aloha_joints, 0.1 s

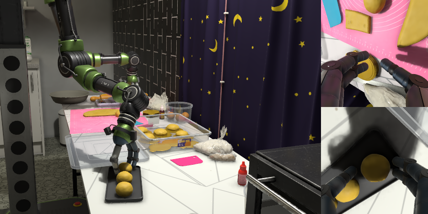R joints 61 5 76 -40 -76 -92, 225 -617 778, 0 0 -100, 77 64 0, 62, tips 0 -40 146, 12 39 147, -12 39 146. L joints 0 7 84 -13 -92 -89, 510 185 835, 1 -46 -89, -3 89 -46, 20, tips 0 19 145, 12 -18 146, -12 -18 146. Torso joints 722. Base. Camera -53 -1649 1232, 36 91 -22, 93 -36 1
[0.008, 0.125, 1.469, -0.224, -1.597, -1.554, 0.16, 0.000, 0.019, 0.145, 0.012, -0.018, 0.146, -0.012, -0.018, 0.146, 1.058, 0.088, 1.323, -0.706, -1.331, -1.606, 0.49, 0.000, -0.040, 0.146, 0.012, 0.039, 0.147, -0.012, 0.039, 0.146, 0.722, 0.000, 0.000, 0.000]

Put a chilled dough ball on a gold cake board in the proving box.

[0.008, 0.125, 1.469, -0.224, -1.597, -1.554, 0.16, 0.000, 0.019, 0.145, 0.012, -0.018, 0.146, -0.012, -0.018, 0.146, 1.057, 0.088, 1.324, -0.707, -1.331, -1.605, 0.42, 0.000, -0.035, 0.146, 0.012, 0.034, 0.147, -0.012, 0.034, 0.146, 0.722, 0.000, 0.000, 0.000]
